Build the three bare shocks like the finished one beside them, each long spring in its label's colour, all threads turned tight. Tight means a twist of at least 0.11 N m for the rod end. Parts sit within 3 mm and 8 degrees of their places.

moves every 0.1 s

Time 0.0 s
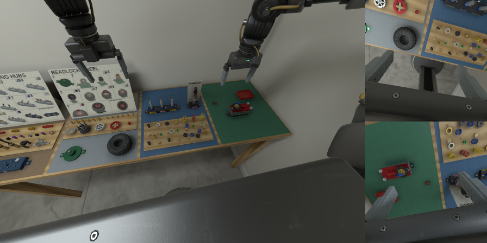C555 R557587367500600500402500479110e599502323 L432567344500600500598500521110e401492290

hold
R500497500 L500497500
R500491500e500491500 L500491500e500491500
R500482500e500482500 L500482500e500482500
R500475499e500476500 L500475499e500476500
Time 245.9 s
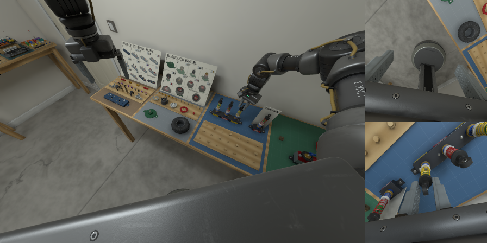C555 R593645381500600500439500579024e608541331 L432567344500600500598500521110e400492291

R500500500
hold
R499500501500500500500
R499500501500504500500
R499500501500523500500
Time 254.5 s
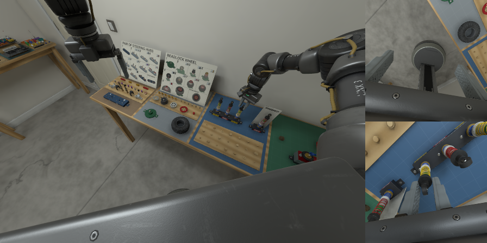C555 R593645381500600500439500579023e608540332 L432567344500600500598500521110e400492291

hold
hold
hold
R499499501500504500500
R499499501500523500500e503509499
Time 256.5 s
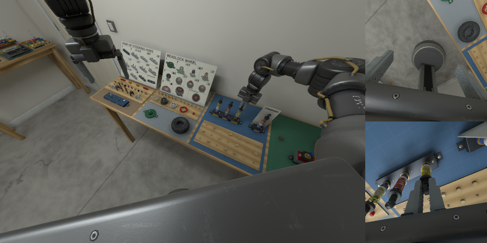C555 R593646381500600500569500428012e612554329 L432567344500600500598500521110e400493291

R498499500500559500500e500499499
R498499500500558500500e499498501
R497499500500558500500e499498500
R497499501501559500500e500498500
R497499501501558500500
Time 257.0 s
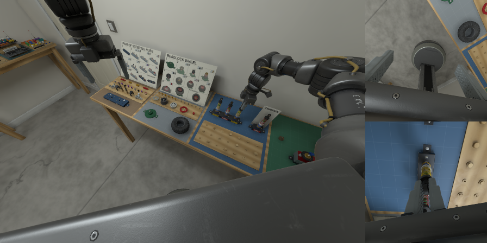C555 R593645381501600500472500404012e612554329 L432567344500600500598500521110e400492291

R497499501500559501500e500500499
R497499501500558501500e499498501
R498499501500559500500
R498499502501559500500e500498501
R498499502501559500500
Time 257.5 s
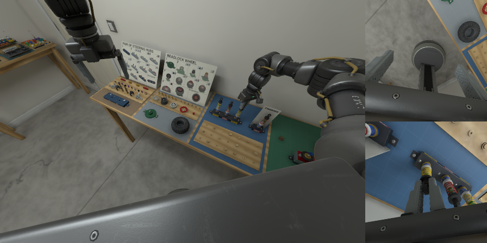C555 R593646381500600499403500476012e612554329 L432567344500600500598500521110e400493291

R498499502501559500500
R498499502501559500500e502506497
R498499502501560500500
R499499502501555500500
R499499502501535501500
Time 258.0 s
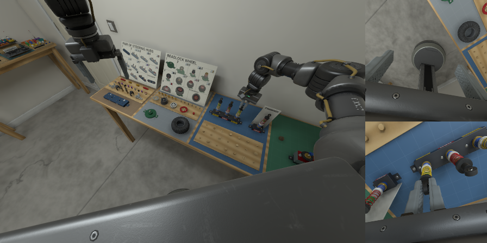C555 R593645381500600499424501564012e613557329 L432567344500600500598500521110e400492291

R499499502501515501500
hold
hold
R499499501501499500512
hold
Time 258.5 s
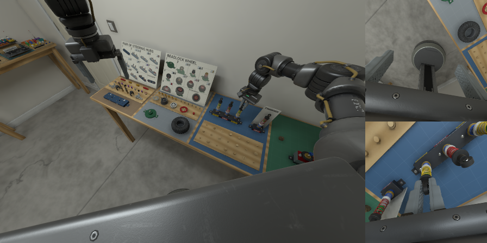C555 R593645381500600500440500580017e613558328 L432567344500600500598500521110e400492291

hold
hold
R500500500500496500500
R500500500500478500500
R500500500500458500500e498491503
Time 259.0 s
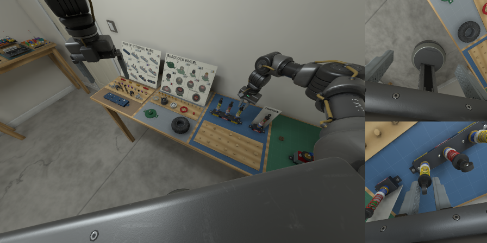C555 R593645382500600500425500566024e613557328 L432567344500600500598500521110e400492291

R500500499500447500500
R500499500500444500500
R500500499500445500500
R500499500500444500500
R500500500500444500500
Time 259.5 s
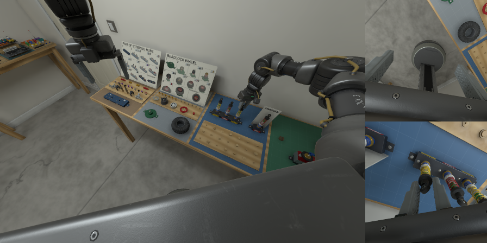C555 R593645381500600500404499473024e613554329 L432568344500600500598500521110e400493291

R500499500500445500500e497489503
R500500499500444499500
R499499500500444500500
R499500500500444500500
R500500500500445500500e497489503
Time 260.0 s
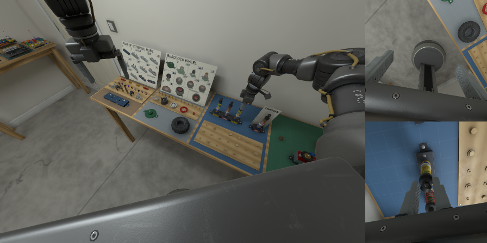C555 R593645381500600500460500408024e611549330 L432567344500600500598500521110e400493291

R501500500500445500500
R500499500500444500500e500496501
R500499500501444500500
R500499499500447500500e503500500
R500493500500459500500
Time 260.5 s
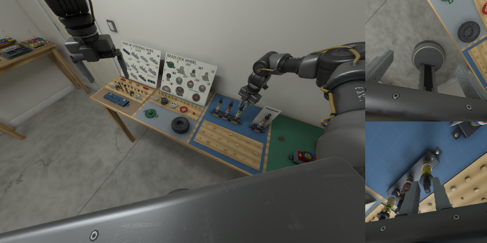C555 R593645381500600500561500420024e611546330 L432567344500600500598500521110e400493291

R500489500500473500500
R500491500500487500500
hold
R500499500
hold
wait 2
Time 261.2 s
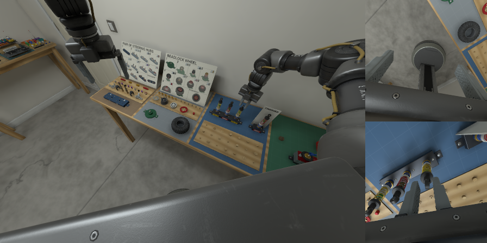C555 R593642381500600500573500432024e611544330 L432567344500600500598500521110e400493291

R500500499500500500476
hold
hold
hold
hold
hold
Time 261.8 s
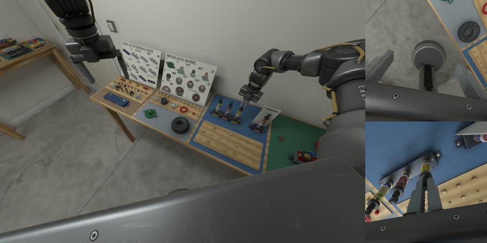C555 R593642381500600500573500432007e611544330 L432567344500600500598500521110e400493291

hold
hold
R499499501501510500500
R498499501501527500500
R498499501500541500500
R498499501500546500500
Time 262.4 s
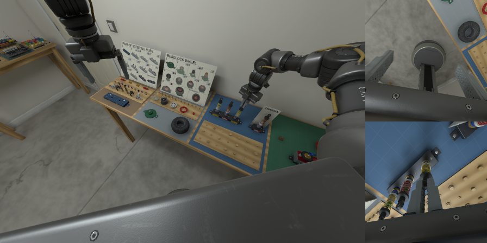C555 R593642381500600500548500412007e611546330 L432567344500600500598500521110e400493291

R498499501500548500500
R498499501501547500500
R498499501501546500500e502504499
R498499501500546500500
R498499501500545500500
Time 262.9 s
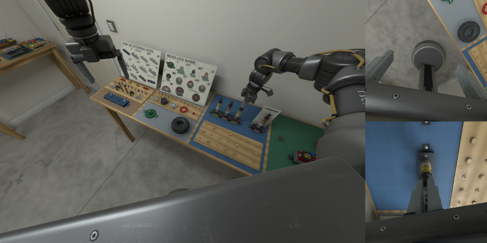C555 R593642381501600500468500405007e612549329 L432567344500600500598500521110e400493291

R498499501500540500500
R498499501501530500500
R498499501501515501500
hold
hold
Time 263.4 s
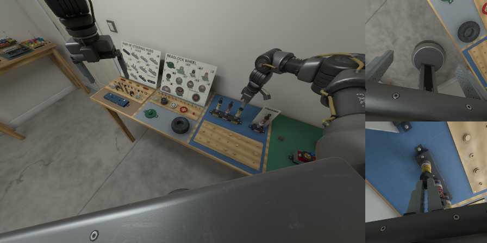C555 R593642381500600500432500427007e613552329 L432567344500600500598500521110e400493291

R498499501500513500500e498496501
R498499501500524500500
R498499501500520500500e500497500
Le501500499
hold
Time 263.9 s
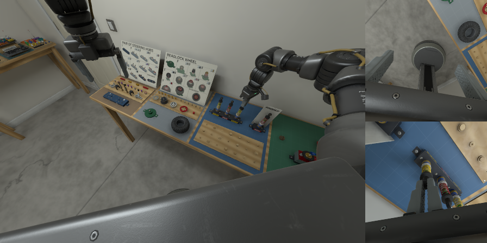C555 R593641381501600499416500445007e613549329 L432566344500600500598500521110e401492291

hold
R498499501501513500500
R498499501501525500500
R498499501501521501500
hold
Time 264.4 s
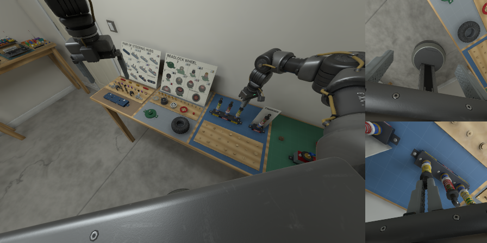C555 R593642381501600499407501464007e613551329 L432567344500600500598500521110e400492291

hold
hold
R498499501500513500500e499498501
R498499501500524500500 Le500500500
R498499501500520500500
